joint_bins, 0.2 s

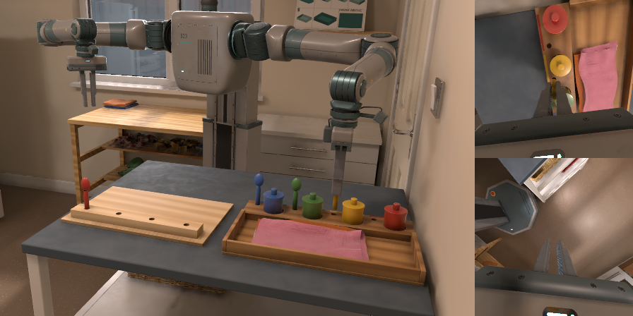R joints 88 59 -82 138 94 -95 19, 416 -263 189, 0 0 -100, 87 -49 0, 16. L joints 66 90 -76 90 90 -80 109, 439 700 96, 0 0 -100, 94 33 0, 11. Torso joints 767. Base. Camera 1456 1061 505, -80 -52 -30, -55 83 3

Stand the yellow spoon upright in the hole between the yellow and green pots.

128 128 128 128 128 128 128 33 128 128 128 128 128 128 128 17 128 128 128 128
